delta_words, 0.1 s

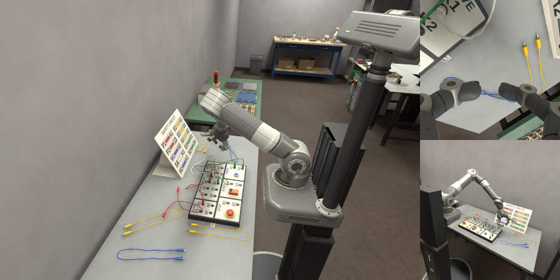R 74 851 1358, -5 93 37, -65 -31 70, 22, tips 0 -24 157, 30 123 158, 0 22 161, -30 119 162. Base. Camera 1844, 1 51 86, 100 -2 0

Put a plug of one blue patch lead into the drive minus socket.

R right 5 up 1 away 19 tipaway 2 cw 8 tipleft 4 close 1t500500500i500503497m500500500r500504496
